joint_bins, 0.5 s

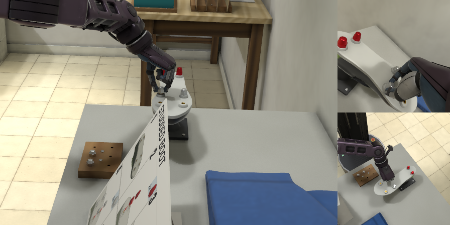R joints 96 33 -111 96 -125 59 -101, 586 -88 971, 1 0 -100, 100 0 1, 3, tips 13 27 105, 14 50 106, 6 37 54, -8 33 49, -18 34 44. Torso joints 696. Base. Camera 583 -1344 1499, 2 90 -43, 100 0 4

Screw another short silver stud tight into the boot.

128 128 128 128 128 128 128 33 125 113 132 129 142 131 128 129 128 128 128 128 127 129 128 128 128 128 128
